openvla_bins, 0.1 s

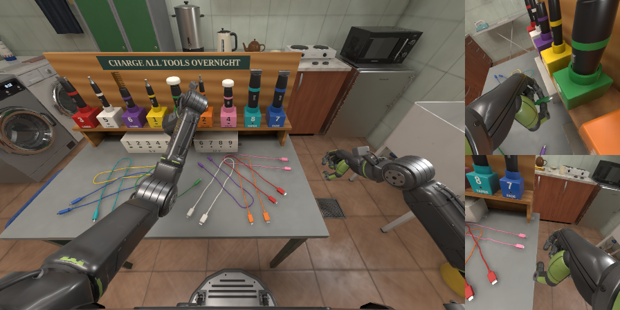R 327 53 564, -43 49 75, 27 -73 63, 17, tips 17 25 106, 17 69 107, 6 44 74, -10 40 66, -21 39 59. L -229 -100 662, -4 40 92, 100 2 3, 1, tips 19 -35 106, 20 -56 108, 6 -45 62, -10 -44 55, -22 -43 50. Base. Head 0 46. Camera 555, 0 -69 -72

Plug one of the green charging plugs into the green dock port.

128 128 128 128 128 128 43 128 128 128 128 128 128 128 128 128 128 128 128 128 128 128 128 125 131 128 128 127 0 128 128 128 128 128 128 128 128 128 128 128 128 128 129 129 128 128 128 128 128
